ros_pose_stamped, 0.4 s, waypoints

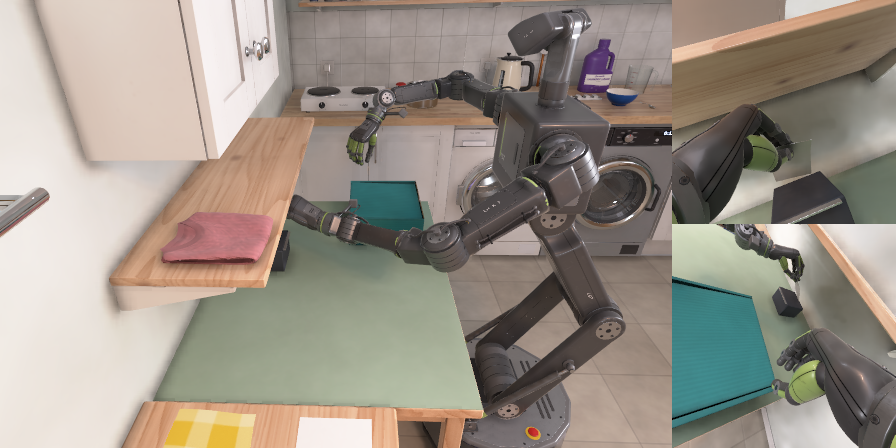R 486 -333 1010, 6 7 -100, 65 76 10, 21, tips 15 29 124, 21 65 125, 4 65 125, -13 66 122, -28 67 109. L 722 13 991, 74 -46 -49, -55 0 -83, 0, tips 15 -41 124, 21 -51 126, 4 -54 124, -12 -51 121, -28 -49 109. Base. Camera 498 1143 1625, 5 -86 -51, -100 -5 -3
right_pose: {position: {x: 0.4858, y: -0.3326, z: 1.0099}, orientation: {x: 0.345, y: 0.937, z: 0.045, w: 0.018}}
right_gripper: {position: 0.0212}
right_thumb: {thumb_x: 0.0147, thumb_y: 0.0287, thumb_z: 0.1241}
right_index: {index_x: 0.0208, index_y: 0.0648, index_z: 0.1253}
right_middle: {middle_x: 0.0038, middle_y: 0.0650, middle_z: 0.1253}
right_ring: {ring_x: -0.0126, ring_y: 0.0657, ring_z: 0.1216}
right_little: {little_x: -0.0275, little_y: 0.0674, little_z: 0.1093}
left_pose: {position: {x: 0.7220, y: 0.0132, z: 0.9905}, orientation: {x: -0.525, y: 0.685, z: -0.472, w: 0.178}}
left_gripper: {position: 0.0000}
left_thumb: {thumb_x: 0.0147, thumb_y: -0.0409, thumb_z: 0.1241}
left_index: {index_x: 0.0210, index_y: -0.0512, index_z: 0.1258}
left_middle: {middle_x: 0.0037, middle_y: -0.0536, middle_z: 0.1242}
left_ring: {ring_x: -0.0124, ring_y: -0.0510, ring_z: 0.1206}
left_little: {little_x: -0.0281, little_y: -0.0486, little_z: 0.1095}
base: {forward: 0.0000, left: 0.0000, turn_left: 0.000}

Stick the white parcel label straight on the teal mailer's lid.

right_pose: {position: {x: 0.4861, y: -0.3327, z: 1.0097}, orientation: {x: 0.345, y: 0.937, z: 0.045, w: 0.017}}
right_gripper: {position: 0.0214}
right_thumb: {thumb_x: 0.0145, thumb_y: 0.0285, thumb_z: 0.1242}
right_index: {index_x: 0.0208, index_y: 0.0650, index_z: 0.1253}
right_middle: {middle_x: 0.0038, middle_y: 0.0646, middle_z: 0.1246}
right_ring: {ring_x: -0.0126, ring_y: 0.0648, ring_z: 0.1216}
right_little: {little_x: -0.0274, little_y: 0.0676, little_z: 0.1093}
left_pose: {position: {x: 0.6987, y: 0.0111, z: 0.9945}, orientation: {x: -0.530, y: 0.681, z: -0.473, w: 0.178}}
left_thumb: {thumb_x: 0.0158, thumb_y: -0.0501, thumb_z: 0.1211}
left_index: {index_x: 0.0203, index_y: -0.0436, index_z: 0.1230}
left_middle: {middle_x: 0.0040, middle_y: -0.0512, middle_z: 0.1232}
left_ring: {ring_x: -0.0124, ring_y: -0.0511, ring_z: 0.1206}
left_little: {little_x: -0.0280, little_y: -0.0486, little_z: 0.1095}
base: {forward: -0.0001, left: -0.0001, turn_left: 0.000}
